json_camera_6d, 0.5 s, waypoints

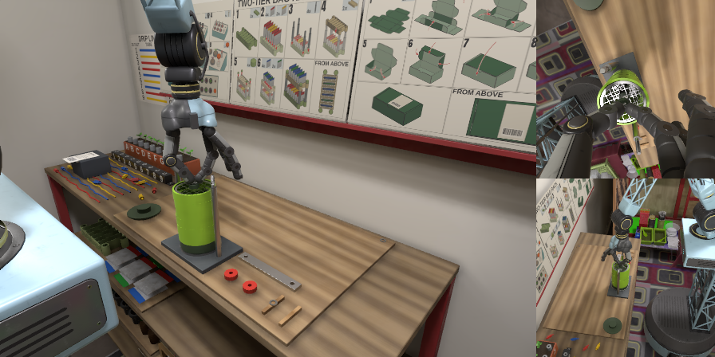R -170 -10 784, 2 93 38, 92 -16 36, 0, tips 0 -14 176, 30 95 176, 0 9 179, -30 94 176. Base. Camera 1275, -2 -93 -38
{"arm": {"position": [-0.170, -0.010, 0.784], "rotation": [-0.396, -0.340, 0.853, 0.918, -0.165, 0.361], "gripper": 0.000, "thumb": [0.000, -0.014, 0.176], "index": [0.030, 0.095, 0.176], "middle": [0.000, 0.009, 0.179], "ring": [-0.030, 0.094, 0.176]}, "base": [0.000, 0.000, 0.000]}

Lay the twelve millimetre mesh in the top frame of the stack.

{"arm": {"position": [-0.167, 0.002, 0.790], "rotation": [-0.390, -0.340, 0.856, 0.921, -0.162, 0.355], "gripper": 0.000, "thumb": [0.000, 0.001, 0.169], "index": [0.030, 0.094, 0.176], "middle": [0.000, -0.014, 0.167], "ring": [-0.030, 0.094, 0.176]}, "base": [0.000, 0.000, -0.001]}
